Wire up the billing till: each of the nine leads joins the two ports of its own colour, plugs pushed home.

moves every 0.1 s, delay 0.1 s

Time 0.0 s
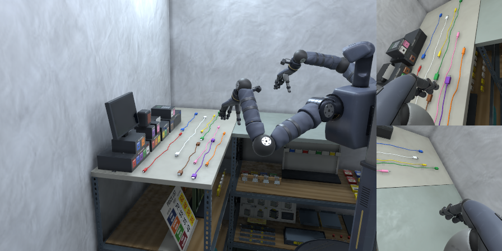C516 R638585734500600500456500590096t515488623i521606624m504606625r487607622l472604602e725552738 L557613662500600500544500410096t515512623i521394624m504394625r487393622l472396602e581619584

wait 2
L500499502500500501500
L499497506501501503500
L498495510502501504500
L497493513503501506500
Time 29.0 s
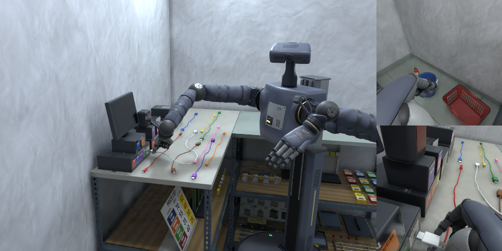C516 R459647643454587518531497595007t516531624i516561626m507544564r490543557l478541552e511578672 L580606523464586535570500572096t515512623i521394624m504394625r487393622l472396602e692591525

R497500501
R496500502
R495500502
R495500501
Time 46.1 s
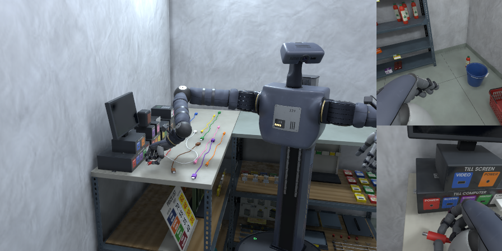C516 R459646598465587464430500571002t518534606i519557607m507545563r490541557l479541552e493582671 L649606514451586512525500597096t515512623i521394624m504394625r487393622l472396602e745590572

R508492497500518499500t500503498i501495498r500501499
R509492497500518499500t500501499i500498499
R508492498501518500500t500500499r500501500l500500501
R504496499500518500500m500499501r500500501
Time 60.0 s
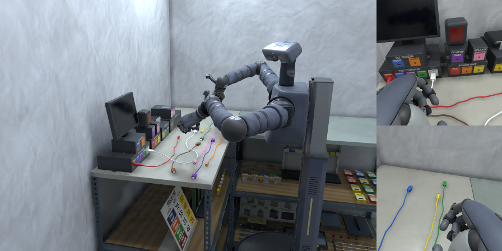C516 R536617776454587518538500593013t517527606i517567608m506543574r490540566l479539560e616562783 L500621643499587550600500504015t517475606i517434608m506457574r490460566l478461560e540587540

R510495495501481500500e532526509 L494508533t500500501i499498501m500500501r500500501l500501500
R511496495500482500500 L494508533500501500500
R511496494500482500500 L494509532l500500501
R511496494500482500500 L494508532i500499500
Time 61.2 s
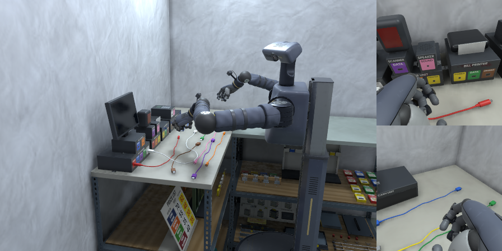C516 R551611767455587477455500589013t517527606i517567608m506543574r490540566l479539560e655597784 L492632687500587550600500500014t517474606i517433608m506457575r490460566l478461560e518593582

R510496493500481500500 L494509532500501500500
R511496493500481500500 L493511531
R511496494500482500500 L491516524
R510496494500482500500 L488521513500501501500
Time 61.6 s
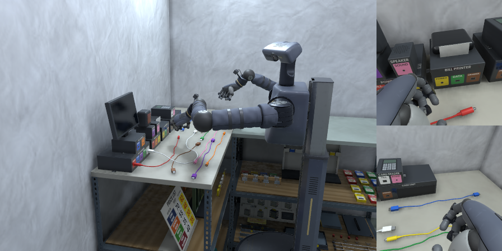C516 R556609763464587466431500572013t517527606i517567608m506543574r490540566l479539560e661604781 L489637701502587550600499498014t517474606i517433608m506457575r490460566l478461560e517595596

R507497494500485500500 L490517505
R503498496 L495508500501500500500
hold
hold
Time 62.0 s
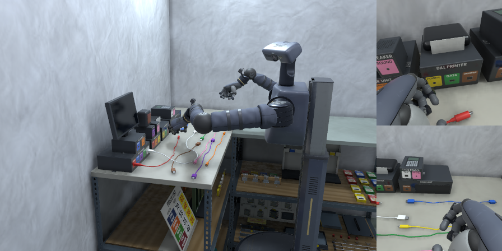C516 R559608761471587459418500557013t517527606i517567608m506543574r490540566l479539560e663607779 L485643705502587550600500497014t517474606i517433608m506457575r490460566l478461560e517599600

hold
L500500500
L500502502
L501510511500501500500
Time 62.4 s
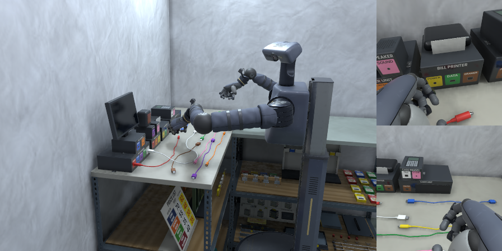C516 R559608761471587459418500557013t517527606i517567608m506543574r490540566l479539560e663607779 L485643705501586550600500498014t517474606i517433608m506457575r490460566l478461560e517599599

L502519520
L503524522500501500500
L502524519
L501520512
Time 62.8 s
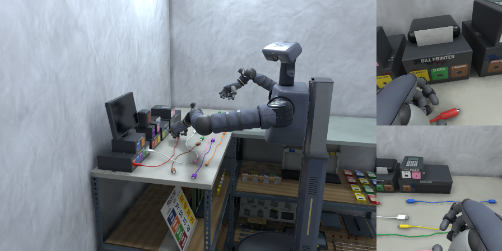C516 R559608761471587459418500557013t517527606i517567608m506543574r490540566l479539560e663607779 L486652713502587550600500496014t517474606i517433608m506457575r490460566l478461560e518603607

L500514504500500501500
L500507501
L500502500500500500500
hold
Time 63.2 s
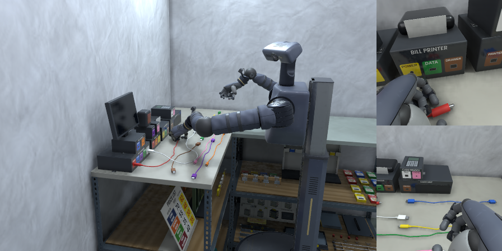C516 R559608761471587459418500557013t517527606i517567608m506543574r490540566l479539560e663607779 L486657715502587550600500496014t517473606i517433608m506457575r490460566l478461560e520606610

L500502500
Lt500499500i500501500
Lt500495500i500505500
hold
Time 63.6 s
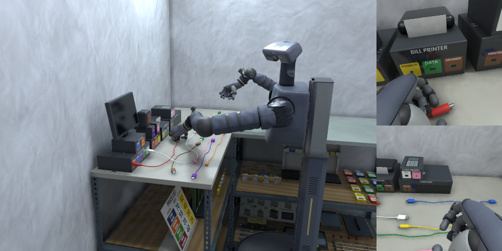C516 R559608761471587459418500557013t517527606i517567608m506543574r490540566l479539560e663607779 L486657715502587550600500496012t517472606i517434608m506457574r490460566l478461560e520606610

Li500505500
Li501505500
Lt500498500i501505500
Li501505500
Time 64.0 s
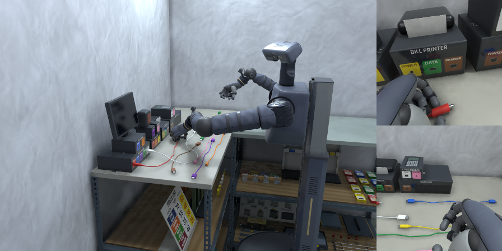C516 R559608761471587459418500557013t517527606i517567608m506543574r490540566l479539560e663607779 L486657715502587550600500496005t518468606i518440608m506457574r490460566l478461560e520606610

Lt500497500i500499500
Lt500499500i499500500
Lt500498499i500503499m500500499r500500499l501500499
Lt500496498i501507497m500500497r500500497l501500497
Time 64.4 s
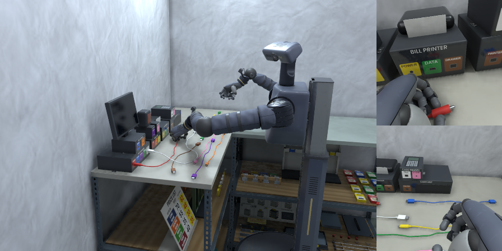C516 R559608761471587459418500557013t517527606i517567608m506543574r490540566l479539560e663607779 L486657715502587550600500496003t518467606i518441608m506457574r490460566l478461560e520606610

Lt500494497i501508496
Li501507497m500500497r500500497l501500497
L500497500t500493497i501507497m500500497r500500497l501500497
L500491499m500500497r500500497
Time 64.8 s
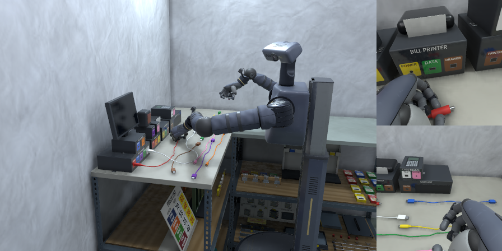C516 R559608761471587459418500557013t517527606i517567608m506543574r490540566l479539560e663607779 L486657715502587550600500496001t518466605i519443607m506457571r490460563l479461557e520606610

L503480496500495500500t500495498m500500497r500500497l500500498
L506471490500488500500t501497499i501504499m500500497r500500497l500500498
L508467485500483500500t500498499m500500497
L507468482500482500500t500497498i501505498m500500497r500499498l500499498
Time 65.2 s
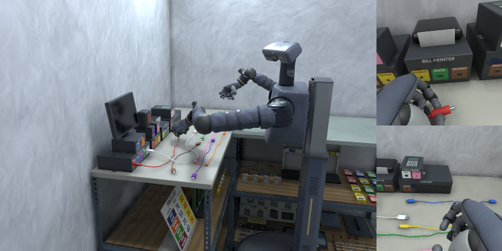C516 R559608761471587459418500557013t517527606i517567608m506543574r490540566l479539560e663607779 L487647713496587550600500508001t518466606i519443608m507456567r490460559l479461554e519603610

L504473478499482500500t500496498i501506497m500500497r500499498
L501482474499481500500t500495497m500499498
L497489469500481500500t500494497i501507496m500499498r499499498l500499499
L494495465500481500500i501508496m500499499
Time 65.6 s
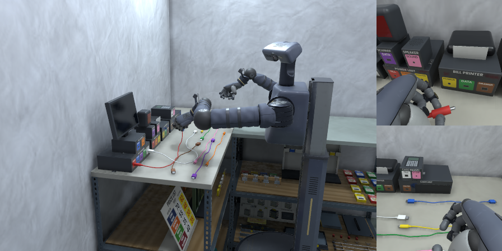C516 R559608761471586459418500557013t517527606i517567608m506543574r490540566l479539560e663607779 L488637702482587547593500536001t518466606i519443608m507456564r490459557l479460552e518597609

L492499463499481499500t501493497r499499499l500499499
L492500463499482499500r500498499e498489488
L492500462499482500500e498480488
Re500502500 L492500462499481500500e498479487
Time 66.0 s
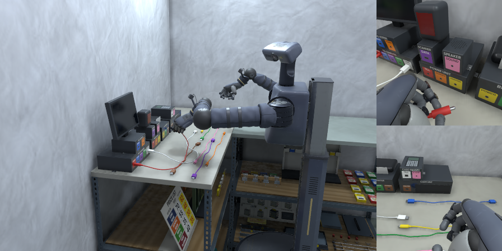C516 R559608761471586459418500557013t517527606i517567608m506543574r490540566l479539560e663607779 L485636685470587539580500560001t518466606i518443608m507455563r490458556l478458551e517595603

L492500462500481499500t500494497i501506496e499483488
Re500500501 L491500463500481499500t500495498i501505497e500483488
L490503467499482500500t500494497i501506496e501479494
L489508473499482500500t501497498i501504498e501482501
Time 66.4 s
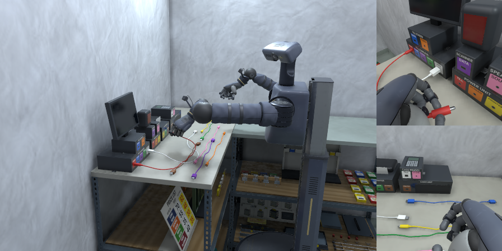C516 R559608761471587459418500557013t517527606i517567608m506543574r490540566l479539560e663606779 L480637668461587529559500581002t517466606i518443608m507455563r490457556l478458551e517586597

L487514483500481500500t501496498i501505498e500495510
L484522493500481499500i501506497
L481527501499484499500t500498498i501503498
L478525505499487500500m500500501r500500501l500500501
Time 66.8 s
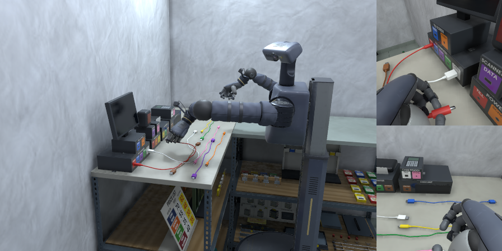C516 R559608761471587459418500557013t517527606i517567608m506543574r490540566l479539560e663606779 L474644662455588517534500594002t518466606i518443608m507455563r490457556l478458551e517584601

L477518506500491500500t500497498i501504498
L479508506
L485502504t500496498i501506497
L494499501500500501500t500495498m500500499r500500499l501500499
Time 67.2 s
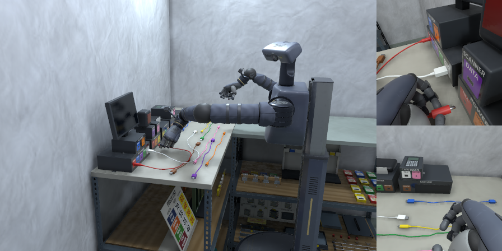C516 R559608761471587459418500557013t517527606i517567608m506543574r490540566l479539560e663606779 L463651664453588511523500597002t518466606i519443608m507455564r490457557l478458552e518591611

L499499500t500498499i500504498
Lm500500501r500501500l501500500
hold
Lr500500501l500500501
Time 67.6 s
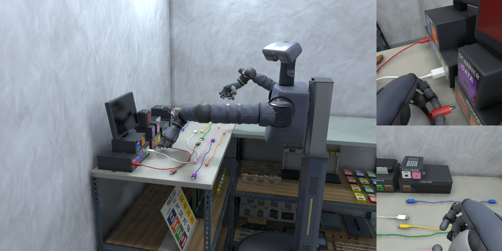C516 R559608761471587459418500557013t517527606i517567608m506543574r490540566l479539560e663606779 L463651664453587511523500597002t518466606i518443608m507455564r490458556l479458551e518591612

L499500500
L497500500
L496500500500500499500
L494499500
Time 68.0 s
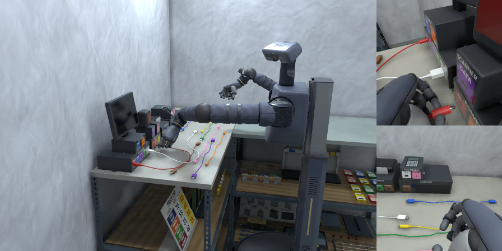C516 R559608761471587459418500557013t517527606i517567608m506543574r490540566l479539560e663606779 L462651664453588511523500597002t518466606i518443608m507455565r490457557l478458552e518591612

L494499501
L495500501
L495500501
L495500501
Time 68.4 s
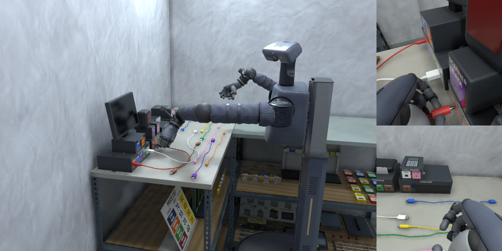C516 R559608761471587459418500557013t517527606i517567608m506543574r490540566l479539560e663606779 L460651665454588511523500597002t518466606i518443608m507455565r490457557l478458552e518591613

L496500501
Lt501497498
Lt501496498i501505498m500500499
Lt501495498i501506498r500500499l500500499
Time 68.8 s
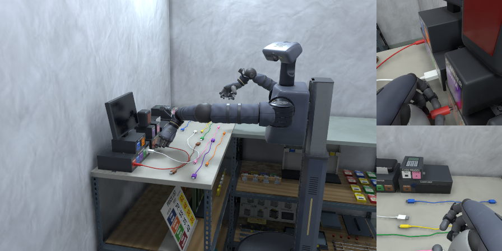C516 R559608761471587459418500557013t517527606i517567608m506543574r490540566l479539560e663606779 L459651665454588511523500597002t517466606i518443608m507455565r490457557l478458552e518591614

Lt501494497i501507497
L497500501t502488494i503512493l501500500
L495500502t503481489i504518488
L494500503t503481488i504519487
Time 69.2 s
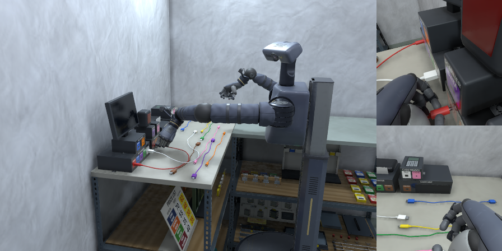C516 R559608761471587459418500557013t517527606i517567608m506543574r490540566l479539560e663606779 L459651665453588511523500597001t517465606i518443607m507455564r490457556l478458551e518591614

L492500503t503480488i504520487
L491500503m500500499l500500499
L492500503
R499500501 L492500504
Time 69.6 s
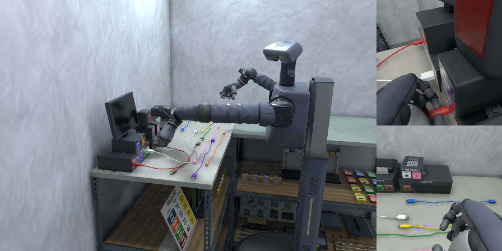C516 R559608761471586459418499557013t517527606i517567608m506543574r490540566l479539560e663606779 L457651665454588511523500597000t516464605i519443608m507455563r490457556l479458551e519591616

L491501504
R498501501
hold
L494500502
L497500501
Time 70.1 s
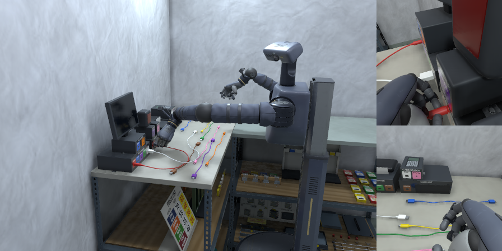C516 R560607761471586459418499557013t517527606i517567608m506543574r490540566l479539560e663606779 L457651666453588511523500597000t515464605i519443608m507455563r490458556l478459551e519592617

L498500501500501500500
L498500500
hold
hold
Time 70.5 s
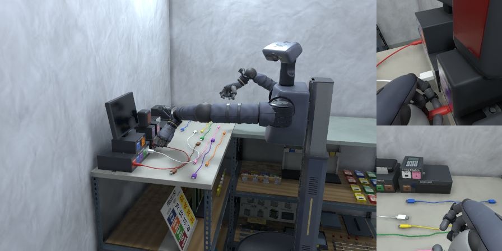C516 R559608761471587459418500557013t517527606i517567608m506543574r490540566l479539560e663606779 L457651666453588511523500597000t515464605i519443608m507455563r490458556l478459551e519591616

L498500501t504486492i503515490
L500500501t501496498i501505498
L504501500t500501500i500499500
L510501498501500501500t500502500i500498500
L515502497t499504500i499497500
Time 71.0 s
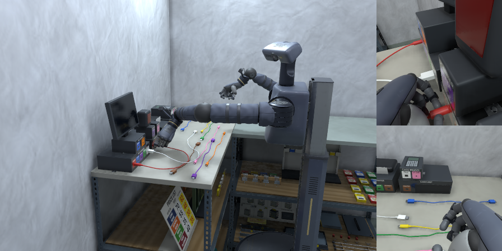C516 R559608761471587459418500557013t517527606i517567608m506543574r490540566l479539560e663606779 L458651665453587512523500597003t516466605i519441609m507455563r490458556l478459551e518591614

L517502496500500501500t499505500i499496499m500500501
L511501497t501505501i500494499m500501505r500501504l501502502
Lt502502501i500496499m500501506l500502505
R499500500 Li500499500m500500506r500503504
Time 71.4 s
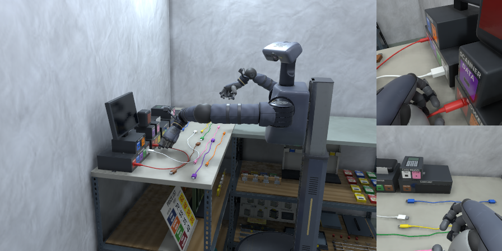C516 R559608761471587459418500557013t517527606i517567608m506543574r490540566l479539560e663606779 L463652664452587512523500597010t516471606i518435608m507456567r490458559l479460553e518591611

Lm500500506r500501505
L500500500m500500505r500501505l500499503
Rt501497505i499504506 Lr500499503
Rt501487514i498515515 Lm500500502r500500502l500500502
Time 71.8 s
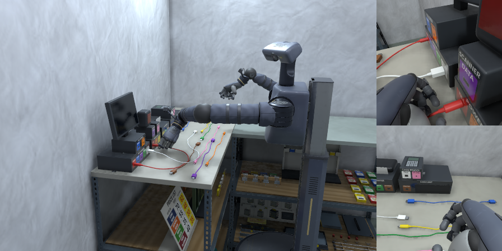C516 R559608761471587459418500557014t517527607i517568609m506543574r490540566l479539560e663606779 L463652664452587512523500597009t517471606i518436608m507456573r490460565l478460557e518591612

Rt501473518i498529516
Rt499466512i499532509 Lr500500501l500500501
Rt499474504 Ll501501502
Rt497486499i500510499
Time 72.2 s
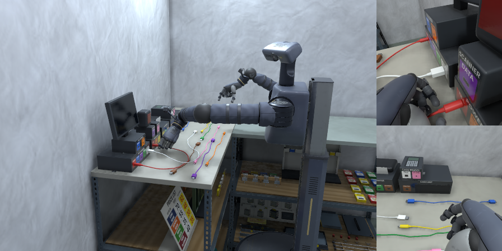C516 R559608761471587459418500557066t517493624i515603624m506543574r490540566l479539560e663606779 L463652664452587512523500597009t517470606i518436608m507456574r490460566l478460559e518591612

Ri500502499
hold
L500500500
R497502500500499500500t500505501i500489502 L501498500t500504500i499496500
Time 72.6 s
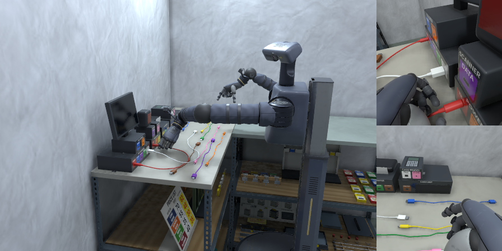C516 R559608761471587459418500557071t515489623i515605624m506543574r490540566l479539560e663606779 L463652664452587512523500597009t517470606i518436608m507456574r490460566l479461560e518591612

R486508501500497500500t500513501i500482502 L505490498500501501500
R476513502500496500500t500515501i500483501e488488508 L510481495500502501500
R471515501500495500500t500512500i500488500 L521476488500508500500
R470515501500495501500t500511500i500488500 L530476480500513499500
